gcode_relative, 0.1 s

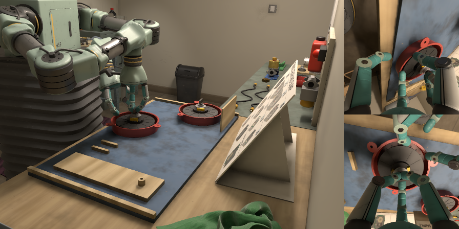R 454 -190 88, 0 0 -100, 58 81 0, 2, tips 0 -8 147, 7 1 146, -10 7 146. L 384 -137 48, 42 -26 -87, 85 46 27, 53, tips 0 37 146, 29 -17 146, -30 -15 146. Base. Camera 767 -1119 452, -18 91 -37, 98 20 3

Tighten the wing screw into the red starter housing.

T1 G91 G1 X-0.1 Y-0.6 Z3.3 A0.0 B0.0 C1.0 S4.0
T1 M100 (thumb) 0.0 -2.2 0.7
T1 M100 (index) 2.7 1.1 0.7
T1 M100 (middle) -2.4 1.3 0.7
T2 G91 G1 X0.0 Y0.0 Z0.0 A0.0 B0.0 C0.0 S48.7
T2 M100 (thumb) 0.0 -2.0 -0.2
T2 M100 (index) -2.6 2.1 -0.5
T2 M100 (middle) 1.5 1.0 -0.5
